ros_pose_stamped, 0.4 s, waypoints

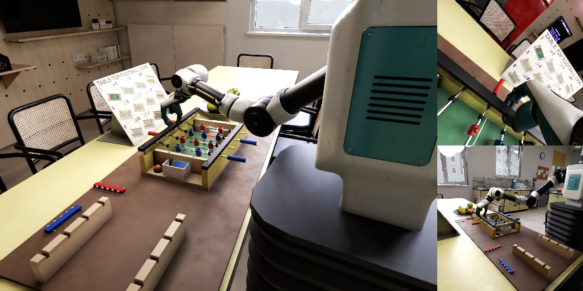R 663 -360 872, 3 -14 -99, 99 12 1, 15, tips 15 31 124, 24 61 125, 7 61 126, -10 43 56, -22 42 51. Base. Camera 30 463 1286, 42 -79 -45, -88 -47 0
pose: {position: {x: 0.6635, y: -0.3601, z: 0.8725}, orientation: {x: 0.661, y: 0.747, z: -0.043, w: 0.059}}
gripper: {position: 0.0148}
thumb: {thumb_x: 0.0151, thumb_y: 0.0311, thumb_z: 0.1243}
index: {index_x: 0.0239, index_y: 0.0610, index_z: 0.1255}
middle: {middle_x: 0.0071, middle_y: 0.0609, middle_z: 0.1259}
ring: {ring_x: -0.0101, ring_y: 0.0432, ring_z: 0.0559}
little: {little_x: -0.0219, little_y: 0.0415, little_z: 0.0511}
base: {forward: 0.0000, left: 0.0000, turn_left: 0.000}

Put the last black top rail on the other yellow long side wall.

pose: {position: {x: 0.6628, y: -0.3603, z: 0.8551}, orientation: {x: 0.661, y: 0.747, z: -0.045, w: 0.056}}
gripper: {position: 0.0008}
thumb: {thumb_x: 0.0168, thumb_y: 0.0498, thumb_z: 0.1184}
index: {index_x: 0.0229, index_y: 0.0530, index_z: 0.1230}
middle: {middle_x: 0.0059, middle_y: 0.0514, middle_z: 0.1218}
ring: {ring_x: -0.0102, ring_y: 0.0435, ring_z: 0.0556}
little: {little_x: -0.0215, little_y: 0.0415, little_z: 0.0511}
base: {forward: -0.0003, left: 0.0000, turn_left: 0.001}
